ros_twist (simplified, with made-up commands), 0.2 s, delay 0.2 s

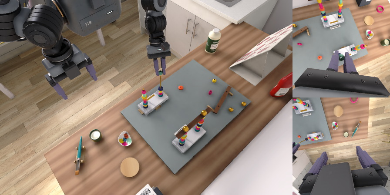R 530 -313 432, 0 0 -100, 0 -100 0, 94. L 533 23 224, 43 -25 -87, -51 -86 0, 19. Base. Camera 949 -357 894, -45 31 -84, 64 77 -6

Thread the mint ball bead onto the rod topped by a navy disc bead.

right_twist: {linear: {x: 0.000, y: 0.000, z: 0.000}, angular: {x: 0.00, y: 0.00, z: 0.00}}
right_gripper: {position: 0.094}
left_twist: {linear: {x: 0.002, y: -0.001, z: -0.035}, angular: {x: 0.00, y: 0.00, z: 0.00}}
left_gripper: {position: 0.016}
cmd_vel: {linear: {x: 0.000, y: 0.000}, angular: {z: 0.00}}
